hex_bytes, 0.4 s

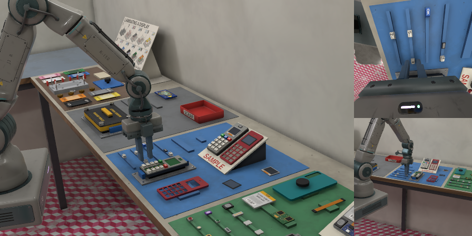R -137 600 1254, 0 100 0, 89 0 45, 18. Base. Camera 631, -3 36 93, 100 7 0

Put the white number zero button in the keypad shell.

7FE80084F8008007F2D5F800800800
